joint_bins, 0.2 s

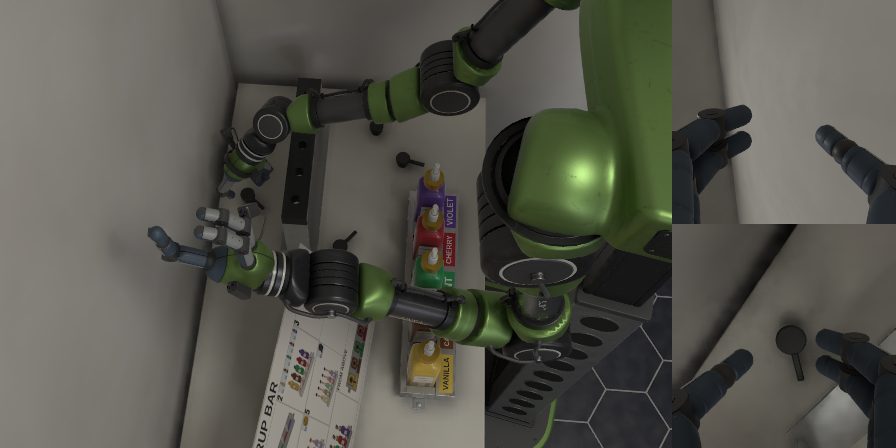R joints -14 18 53 37 -38 114, 605 -53 72, 15 -3 -99, -57 -82 -7, 49, tips 0 -33 145, 12 33 147, -12 32 147. L joints 15 -18 142 0 -12 0, 460 323 735, 45 12 88, 85 23 -47, 50, tips 0 34 146, 12 -33 147, -12 -33 147. Torso joints 837. Base. Camera 176 617 1548, 13 -39 -91, -96 -29 -1

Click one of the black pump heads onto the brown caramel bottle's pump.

128 134 110 138 138 116 76 128 132 128 128 125 128 128 124 128 128 128 128 128 128 128 102 128 128 128 128 128 128 128 128 128 128 128 128 128
